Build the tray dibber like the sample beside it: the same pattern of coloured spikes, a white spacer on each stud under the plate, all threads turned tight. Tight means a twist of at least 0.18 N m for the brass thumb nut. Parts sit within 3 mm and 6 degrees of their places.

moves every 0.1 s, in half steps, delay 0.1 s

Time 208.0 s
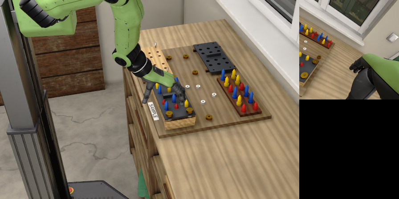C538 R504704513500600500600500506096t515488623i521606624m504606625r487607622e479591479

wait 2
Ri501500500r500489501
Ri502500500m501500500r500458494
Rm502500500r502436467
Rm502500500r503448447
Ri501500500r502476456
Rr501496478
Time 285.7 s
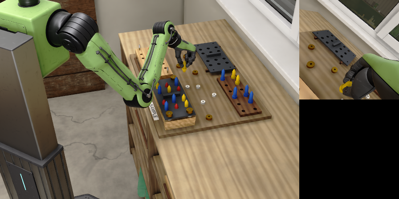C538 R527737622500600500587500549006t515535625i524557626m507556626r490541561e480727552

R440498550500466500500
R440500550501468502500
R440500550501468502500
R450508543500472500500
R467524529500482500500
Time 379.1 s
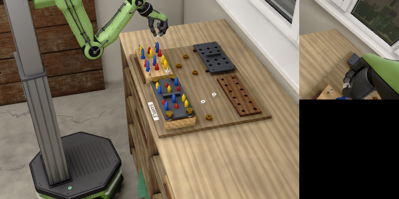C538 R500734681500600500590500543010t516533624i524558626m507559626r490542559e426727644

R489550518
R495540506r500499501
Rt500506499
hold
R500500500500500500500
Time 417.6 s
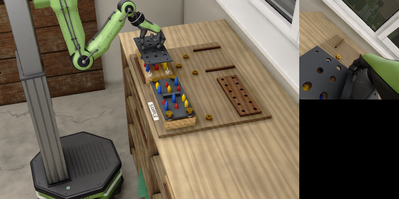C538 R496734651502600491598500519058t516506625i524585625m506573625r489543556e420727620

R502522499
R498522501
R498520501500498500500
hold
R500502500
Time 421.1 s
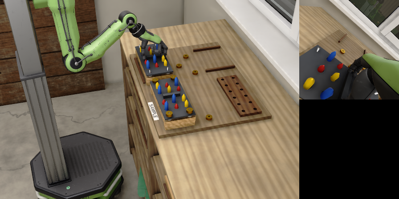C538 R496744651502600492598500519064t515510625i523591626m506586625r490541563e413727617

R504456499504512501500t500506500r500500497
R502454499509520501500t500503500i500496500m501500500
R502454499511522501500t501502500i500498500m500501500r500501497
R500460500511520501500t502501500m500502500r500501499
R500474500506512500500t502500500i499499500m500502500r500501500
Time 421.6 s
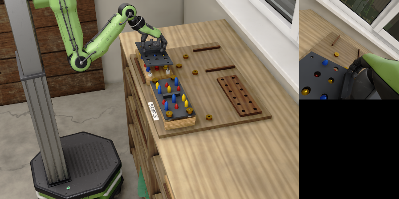C538 R496734651500600499600500506064t514509625i524590626m506585625r490541559e420727618

Rt500493499i500502499m500506500r500498507
Rt499492499i500504499m500506500r500498507
Ri500503500r500499505
hold
B499500501
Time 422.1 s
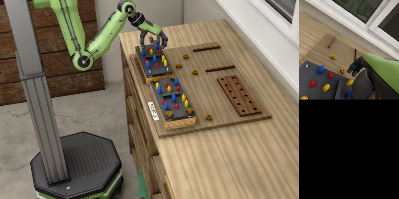C538 R496732651500600500600500503075t515502624i524592625m506592625r490540566e421727618

Rt500499500 B490500507
B475500518
R495498497 B462499528
R489494497 B456499532
B461499528
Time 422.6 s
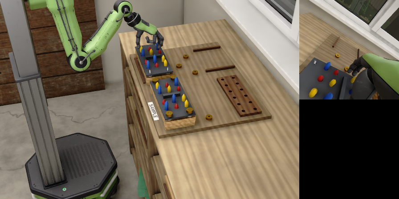C538 R487732654500600500600500509076t515501624i524592626m506592625r490540566e412726616

B474500518
hold
hold
R507504504
hold
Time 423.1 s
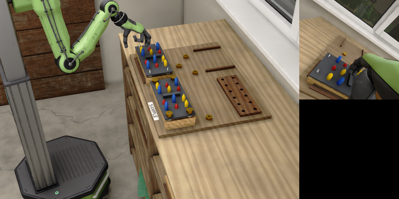C538 R479732656500600500599500513076t515501624i524592626m506592625r490540566e407726615

hold
hold
hold
hold
R502476501500502500500t500508500i500494500m500493500
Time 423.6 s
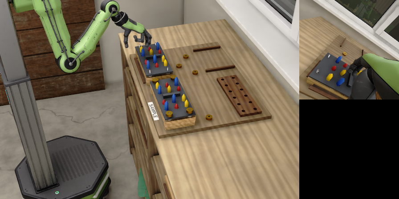C538 R479732656500600500599500513076t515501624i524592626m506592625r490540566e407726615

R506456500500506500500t500513500i500489500m500488500
R535472498500510500500t500513500i500489500m500488500
R570504497500512500500t500512500i500489500m500488500
R591524495500514500500t500506500m500493500
R592534495500512500500t500504500i500497500m500498500
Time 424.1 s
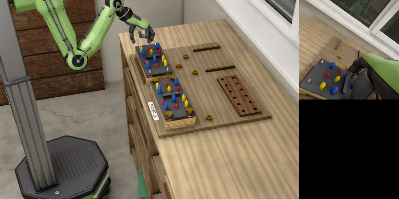C538 R488728655500600500600500505046t515516624i523578626m506577625r490540566e419724617

R591538495500510500500t501500500i500497500m500497500
R591538495499508498500t500503500i500495500m500497500
R592538495499508498500t500503500
R592540495499506498500t500507499i500496499m500497499
R584546493499504498500t500502500i500499500m500499500
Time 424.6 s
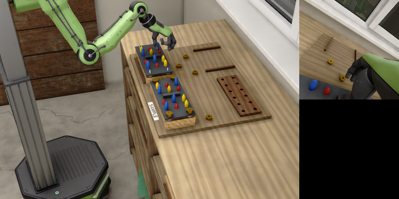C538 R513738654499600500600501496037t515520624i523572626m506572625r490540566e432719621

R572552495t500504499i500497499m500497499
R545554497t500498500i500501500m500501500
R520550498499498498500t500499500
R504532499t500498501m500501501
R499512498
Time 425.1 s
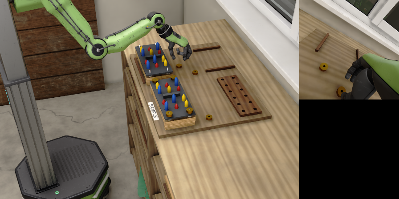C538 R526751654499600500600501496034t515522624i523571625m506572625r490540566e436717624

hold
R500498500500500500500
hold
R500500500
R498508499
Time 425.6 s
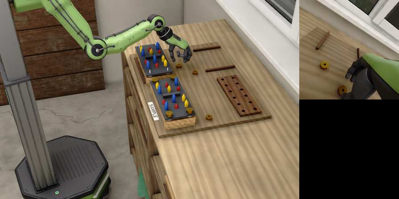C538 R526752653500600500600500496035t515522624i523572625m506572625r490540566e436717623

R497516497
R497522497
R498526501500498500500
R500526500
R500520500500498500500
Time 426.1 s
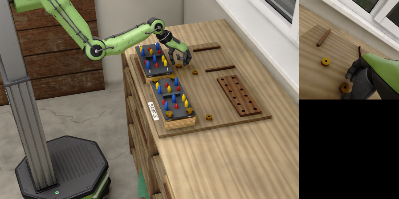C538 R526757653499600500600501497035t515522624i523572625m506572625r490540566e434718623

R498512501
hold
R500500500
hold
Rt500505500i500497500m500496500
Rt500506500i500496500m500495500
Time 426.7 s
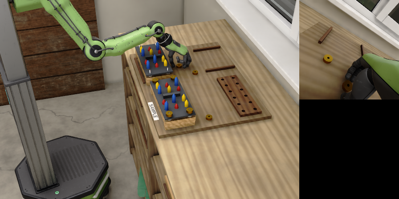C538 R526759653499600500600501498031t515524625i523570625m506570625r490540566e434718623

Rm500495500
Rt500505500i500496500m500495500
Rt500504500i500496500m500495500
Rt500504500i500496500m500495500
Rt500499500i500496501m500499500
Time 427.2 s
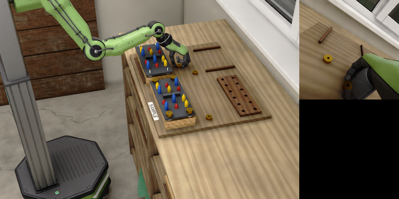C538 R526759653500600500600500498021t515529625i523565625m506564626r490540566e434718623

Ri500496500
Ri500495500
Rt500506499i500499499m500497499
R500498500t501509498i500499499m500496499r500501498
R500484500r500500497
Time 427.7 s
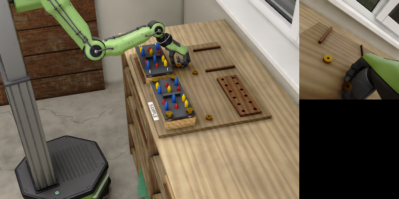C538 R526759653499600500600501498019t515529625i524563625m506563626r490541565e434718623

R500466500500502500500t500506499m500497499r500500497
R496446495500508500500r500500497
R491432486500512500500i499497499r500501498
R482430464500518500500
R473436446500526500500
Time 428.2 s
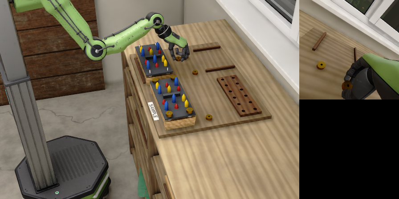C538 R524745649500600500599500489019t515529625i524563625m506563626r490541561e436717620

R466448437500530500500
R465458435500532500500t501506498m500496498r500500499
R469464439500534500500t501507498
R470468444500532500500
R472488450499528502500r500501499
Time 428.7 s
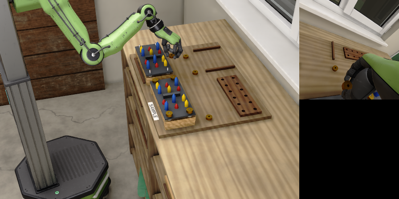C538 R515733632501600501591500458019t516529624i524563625m506563625r490541560e434714606

R478510455499524502500t500506499i500498500m500497499
R487530471t500505499
R495538489500500500500
R498526499r500499501
hold
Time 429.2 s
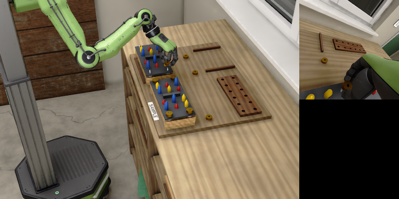C538 R512740626500600501588500452019t516529625i524563626m506563625r490542560e430715601

hold
hold
R502504499500498500500
R502510499
R499514498500498500500
R500512500500498500500
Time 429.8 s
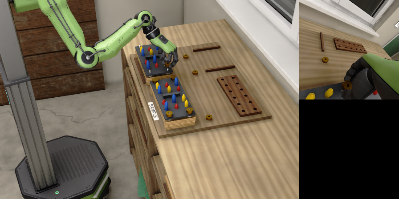C538 R512741626500600500588500453019t516529625i524563626m506563625r490541560e429715601

R500506500
hold
hold
hold
R500506500500498500500
R500514500500496500500
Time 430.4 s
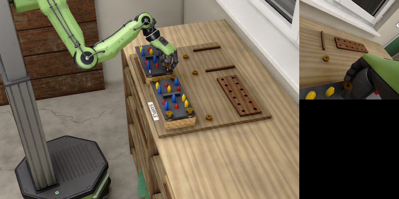C538 R512743626500600500589500454019t516529625i524563626m506563625r490541560e429715600

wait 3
R500502500t500504499m500498499
Rt500501500i500499500m500499500
Rt500499500i500501500m500501500
Rt500498500i500502500m500502500
Rt500497500i500504500m500504500
Rt500496500i500505500m500505500
Rt500495500i500507500m500507500r500499503
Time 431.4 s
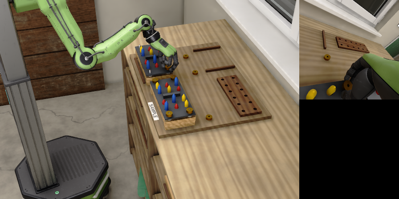C538 R512744626500600500589500455025t515526625i524566626m506566625r490541560e428716600

Rr500499504
Rr500499504
Rr500500503
R501500502498498501500
R501500502494488502500
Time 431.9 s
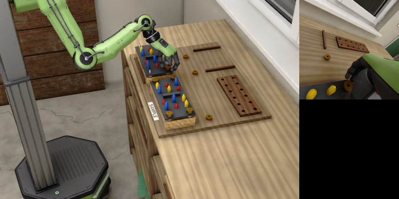C538 R512744626500600500590500456035t515522625i524572626m506572625r490540565e428716601

R501498504489478504500
R501498504485474507500
R501500502485476507500
R498500494
R496498489498502501500
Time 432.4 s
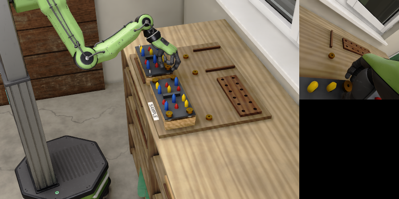C538 R512744626496599489596500473035t515522625i524572626m506572625r490540566e428716601

R497496490
R499498496500502500500
hold
R500500500
R501500504500498500500
R504500528500484500500
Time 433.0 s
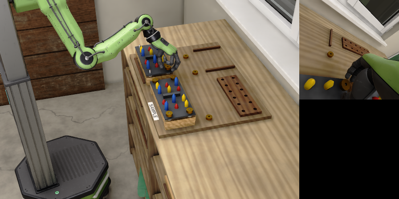C538 R512744625496599489596500471035t515522625i524572626m506572625r490540566e428715600

R505500551500474500500
R490500536500482500500
R479500506500498500500
R479500479500510500500
R487500464500518500500
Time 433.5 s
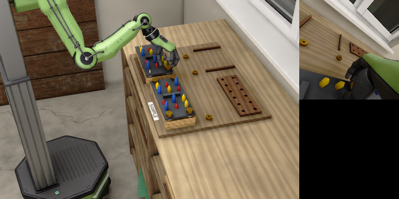C538 R510744631498599488598500481036t515522625i524572626m506574626r490540566e426717602

R487502458500522500500m500497499
R489500464500520500500m500495499
R505500484m500498500
R523500507500496500500i499496499
R527500540500480500500m500501500
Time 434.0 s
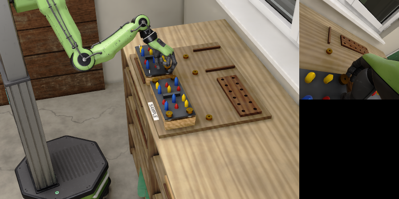C538 R510744624496599489595500470035t515522625i524572625m506571625r490540566e427716599

R517500555500472500500
R495498537500480500500
R476498503500496500500i500501500
R478500477500510500500
R489500464500518500500
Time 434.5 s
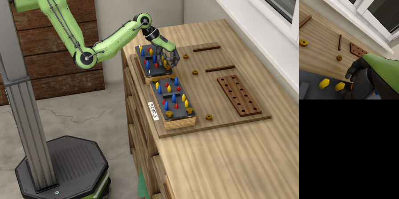C538 R510744631498599488598500481036t515522625i524572625m507574626r490540566e426717602

R488502460500522500500m499496500
R487500464500522500500m499495499
R505500482500510500500i499497500
R525500507500496500500i499495500m500500499
R527500540500480500500m500501500
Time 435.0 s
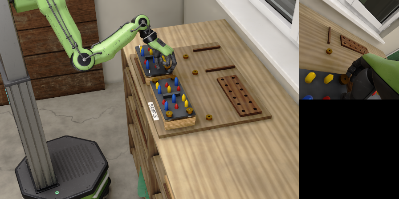C538 R510744624497599489595500469035t515522625i524573625m506571625r490540566e427715599

R515500556498470501500i500499500
R494500535i500501500
R478498505500498500500
R478500477502512499500
R487500464502518499500
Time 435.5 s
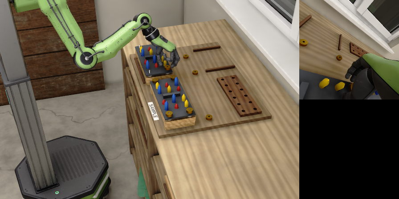C538 R510744631498599488598500481036t515522625i524572625m507574625r490540566e426717602

R488502460500522500500
R489500464500520500500m499495499
R505500482498510501500i499497500
R523500506499496502500i499495499m500499500
R527500540500480500500i500498500
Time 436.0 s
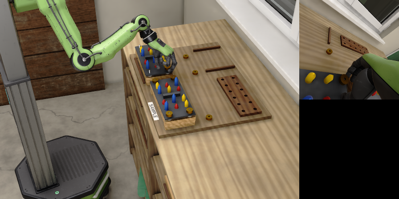C538 R510744624496599489595500469035t515522625i524572626m506571625r490540566e428716600

R518500557500472500500
R495500537500480500500i500501500m500501500
R478498503499496498500
R478500475500510500500
R487500464500518500500
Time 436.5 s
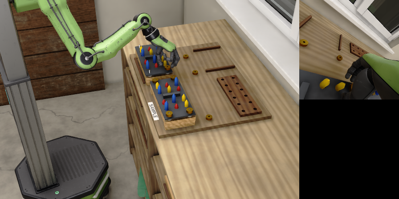C538 R510744630498599488598500480037t515522625i524572625m506575626r490540566e426717602

R488500460500522500500m500496499
R489500464500522500500m500495499
R505500482500510500500i499497500m500498500
R523500507501496502500i499495500
R527498540500480500500i500498500
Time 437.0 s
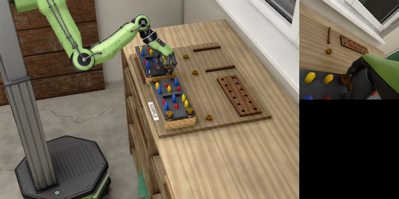C538 R510744624497599489595500470035t515522625i523572625m506571625r490540566e427716599

R518500557500470500500m500501500
R495500537i500501500
R478498503500498500500i500501500
R478500475500510500500
R487500464500518500500
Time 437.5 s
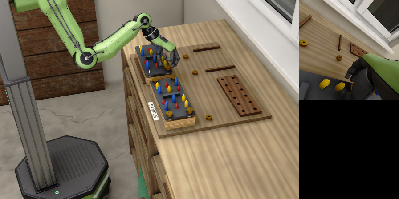C538 R510744630498599488598500480037t515522625i524572625m507575626r490540566e426717602

R488502460500522500500m499496500
R489500464500520500500m499495500
R505500482m500498500
R523500507500496500500i499496500
R527500540500478500500i500498500
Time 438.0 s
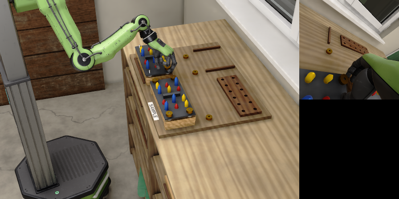C538 R510744624497599489595500470035t515522625i524572626m506571626r490540566e427715599

R518500557498470501500m500501500
R495500537
R478498503500498500500
R478500475500510500500i500501500
R487500464502518499500
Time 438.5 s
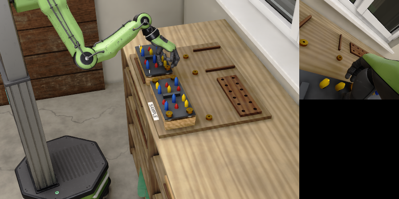C538 R510744631498599488598500481036t515522625i524571626m506574626r490540566e426717602

R488502460500522500500m500496499
R489500464500520500500m500495499
R505500484500510500500i499497500
R523500507501496502500i499495499m499500500
R527500540500480500500i500498500m500501500
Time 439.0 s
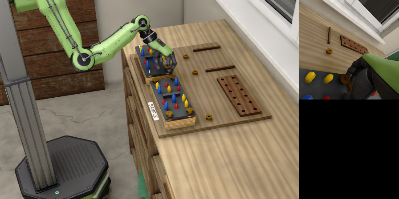C538 R510744624497599489595500469035t515522625i524572626m506571625r490540566e427716600

R517500555500472500500
R495500537500482500500i500501500
R478498503500496500500
R476500478500510500500
R487500464500518500500
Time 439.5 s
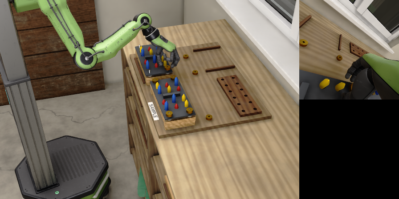C538 R510744630498599488598500480037t515522625i524572625m507575626r490540566e426717602

R488502460500522500500m499496499
R489500464500520500500m499495499
R505500482i499497500
R523500501500498500500i499495500
R524500509500494500500i500498500m500501500
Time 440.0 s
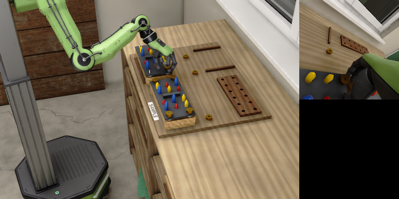C538 R510744624497599489595500469035t515522625i524572626m506571625r490540566e427715599

hold
hold
R498498499i500501500
hold
hold
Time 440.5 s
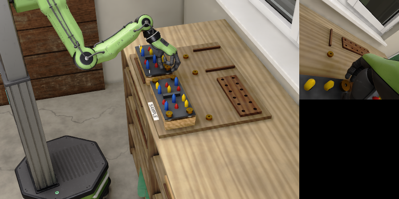C538 R512744624497599489596500471036t515522625i524572626m506572625r490540566e428715600

R503500530500486500500
R504498553500474500500
R490498536500482500500
R478498505500498500500
R478500477500510500500
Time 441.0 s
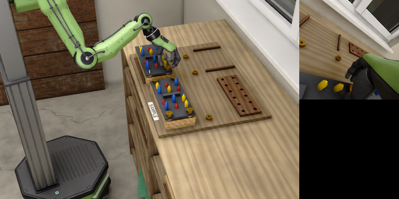C538 R510744631498599488598500481036t515522625i524572626m506573625r490540566e427717603

R487500464500518500500
R485502459500522500500m500495499
R486502462500520500500m500494499
R503500482499510502500i499495499
R525500507501496502500i499494499m500499500
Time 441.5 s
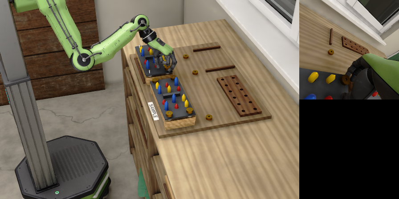C538 R508744623496599489595500468036t515522625i524574626m506571625r490540566e426715598

R529500539500480500500i499496499m500501500
R515500556500470500500i500499500
R494498535i500501500
R478498503500498500500
R478500477500510500500
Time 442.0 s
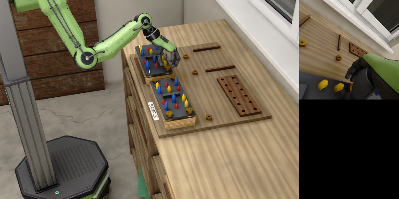C538 R510744631498599488598500481036t515522625i523571625m507573625r490540566e427717603

R487502464500518500500
R487502458500522500500m499495499
R486502462500522500500m499494499
R503500482501510502500i499496500
R523500507500496500500i499495500m500500501
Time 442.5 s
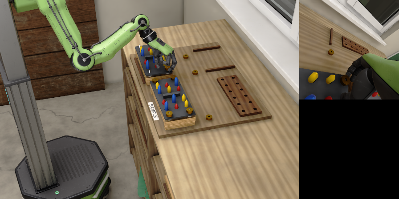C538 R508744623496599489595500467037t515522625i524575625m506571625r490540566e426715598

R529500539500480500500i500496500
R515500556498470501500i500499500m500501500
R495500537i500501500
R478498503500498500500
R478500477502512499500
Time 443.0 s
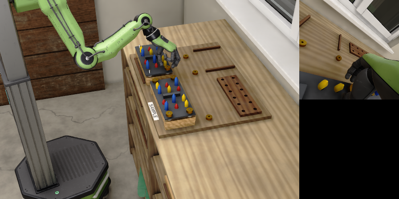C538 R510744631498599488598500482036t515522625i523572626m506573625r490540566e427717603

R487502464500518500500
R487502458500522500500m499495499
R486500462500520500500m499494499
R502500480m500498500
R523500507501496502500i499494499
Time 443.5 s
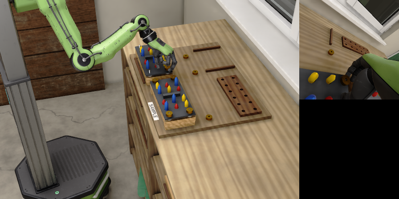C538 R508744623497599489595500468037t515522625i524575626m506571625r490540566e426715597

R529500539500480500500m500501500
R517500555498470501500i500499500m500501500
R494500535i500501500
R476498505500498500500
R476500478502510499500
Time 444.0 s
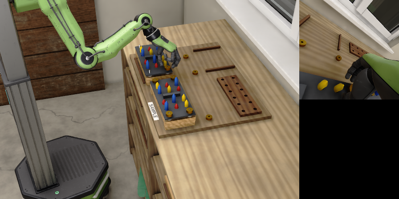C538 R511744631498599488598500482035t515522625i523571625m506572625r490540566e427717603

R487502464500518500500
R487502458500522500500m499494499
R486500462500522500500m500494499
R502500480499510502500
R523500507499496502500i499494500m501500500
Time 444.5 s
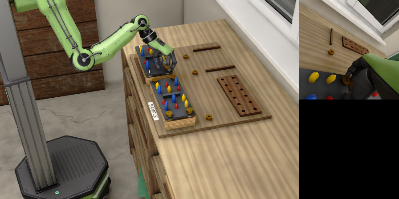C538 R508744623496599489595500468037t515522625i524575626m506571625r490540566e426715598

R529500539500480500500i500496500m500501500
R517500555500472500500i500499500
R494500535499482498500i500501500
R478498503499496498500
R478500477500510500500
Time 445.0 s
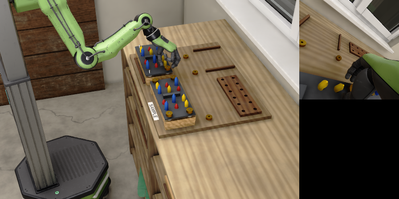C538 R511744631498599488598500482035t515522625i523571625m506572625r490540566e426717603

R487502464500518500500
R488502460500522500500m499495499
R486500462500522500500m499494499
R502500480501510502500m500498500
R523500507501496502500i499495499
